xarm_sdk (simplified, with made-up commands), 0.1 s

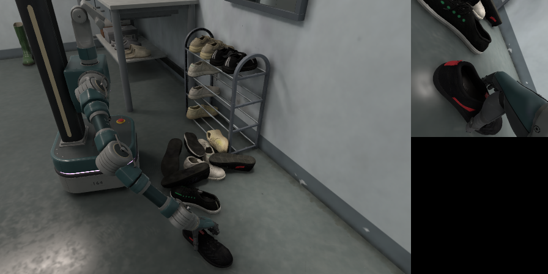R 451 -585 40, 13 -25 -96, 77 63 -6, 96, tips 12 -12 123, 21 103 125, 4 98 126, -13 98 122, -27 95 107. Base. Camera 274 -1282 1057, 20 80 -57, 97 -22 2
arm.set_servo_cartesian([451.2, -585.3, 40.5, -176.5, 16.2, 130.1])
arm.set_gripper_position(850)
arm.move_thumb(11.7, -12.2, 122.7)
arm.move_index(20.9, 103.5, 124.9)
arm.move_middle(4.1, 97.7, 125.6)
arm.move_ring(-12.6, 97.5, 121.6)
arm.move_little(-26.8, 94.6, 107.1)
base.move(0.0, 0.0, 0.0)

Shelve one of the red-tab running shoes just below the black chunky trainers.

arm.set_servo_cartesian([449.2, -583.0, 39.6, -176.6, 18.5, 129.6])
arm.move_thumb(11.9, -12.7, 122.6)
arm.move_index(21.0, 107.6, 123.2)
arm.move_middle(3.9, 97.6, 125.7)
arm.move_ring(-12.6, 98.1, 121.8)
arm.move_little(-28.3, 98.4, 105.8)
base.move(-0.1, 0.1, 0.0)
